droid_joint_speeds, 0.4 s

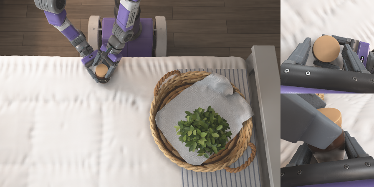R joints 22 83 -8 99 125 71 -14, 510 -109 37, 77 58 -26, 60 -80 0, 70. L joints -30 71 -14 102 153 22 6, 504 -112 101, 44 -45 -78, -71 -71 2, 74. Torso joints 289. Camera 1059 25 1399, -32 3 -95, 1 100 3

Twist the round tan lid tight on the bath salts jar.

[0.00, 0.00, 0.00, 0.01, 0.00, 0.00, 0.00, 0.43, 0.17, 0.01, 0.44, -0.53, -0.51, -1.36, 0.52, 0.22, -0.001]
